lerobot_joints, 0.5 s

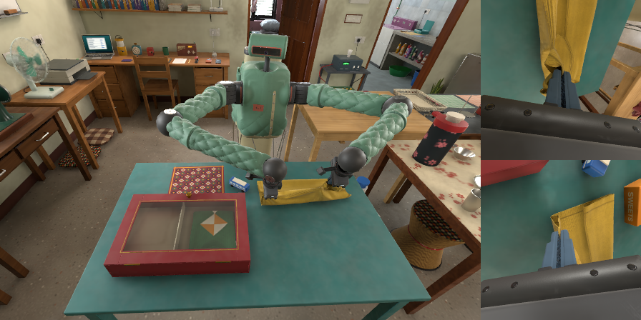R joints 98 30 -97 90 -67 96 -30, 786 -71 90, -31 1 -95, -95 1 31, 2. L joints 106 38 -103 90 119 -106 -47, 771 200 151, -43 7 -90, -89 14 43, 3. Torso joints 479. Base. Camera 1438 -239 813, -77 6 -63, 5 100 3
{"right_j1.pos": 98.5, "right_j2.pos": 30.2, "right_j3.pos": -97.0, "right_j4.pos": 89.8, "right_j5.pos": -67.2, "right_j6.pos": 95.9, "right_j7.pos": -30.1, "right_grip.pos": 2, "left_j1.pos": 106.1, "left_j2.pos": 38.0, "left_j3.pos": -102.9, "left_j4.pos": 90.3, "left_j5.pos": 119.5, "left_j6.pos": -105.9, "left_j7.pos": -46.6, "left_grip.pos": 3, "t1.pos": 479.0, "forward.pos": 0.0, "left.pos": 0.0, "turn_left.pos": 0.0}

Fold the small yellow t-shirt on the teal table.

{"right_j1.pos": 96.6, "right_j2.pos": 26.3, "right_j3.pos": -97.5, "right_j4.pos": 79.8, "right_j5.pos": -65.8, "right_j6.pos": 99.0, "right_j7.pos": -35.8, "right_grip.pos": 2, "left_j1.pos": 107.2, "left_j2.pos": 28.7, "left_j3.pos": -111.8, "left_j4.pos": 75.9, "left_j5.pos": 117.2, "left_j6.pos": -106.3, "left_j7.pos": -69.0, "left_grip.pos": 4, "t1.pos": 478.9, "forward.pos": 0.1, "left.pos": 0.2, "turn_left.pos": 0.0}
